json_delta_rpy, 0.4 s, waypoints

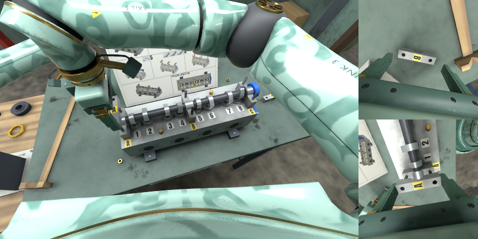R 357 151 208, 0 0 -100, -98 -21 0, 89. L 557 322 55, 1 0 -100, 65 76 0, 108. Base. Head -3 61. Camera 146 -4 520, 48 -3 -87, -6 -100 0

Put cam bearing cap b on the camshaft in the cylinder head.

{"right": {"position": {"x": 0.4, "y": 1.3, "z": -12.3}, "rotation": {"roll": 0.4, "pitch": -0.5, "yaw": 0.5}, "grip": 0.72}, "left": {"position": {"x": -3.1, "y": -1.8, "z": -32.2}}, "base": {"forward": -0.2, "left": 0.2, "turn_left": 0.0}}
